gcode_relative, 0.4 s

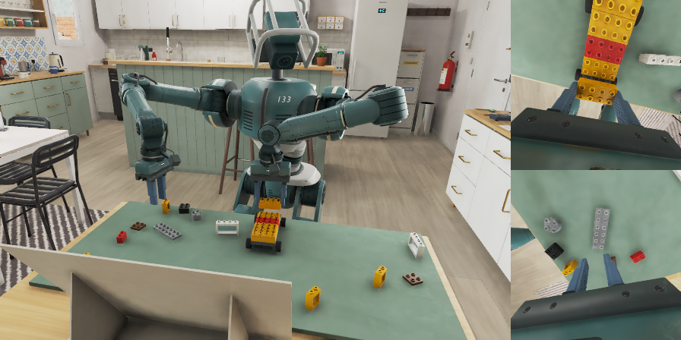R 487 -186 108, 0 0 -100, 100 3 0, 29. L 342 105 91, 0 2 -100, 24 -97 -2, 62. Base. Camera 1196 424 546, -86 -37 -36, -40 92 1

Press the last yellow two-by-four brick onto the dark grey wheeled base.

T2 G91 G1 X-0.5 Y1.2 Z-2.5 A-0.3 B-0.8 C-0.3 S51.4
